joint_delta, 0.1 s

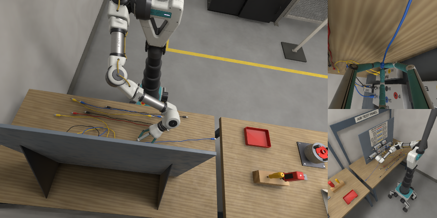R joints 67 -1 -110 74 43 -104 80, 622 -28 864, 39 -62 -68, 92 21 34, 12, tips 0 -12 200, 7 8 197, -13 7 199. Torso joints 456. Base. Camera 911 23 1964, -45 7 -89, -10 99 13

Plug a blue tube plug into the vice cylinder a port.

R539560505676472462478488t500508497i494489496m500500500 B500500500
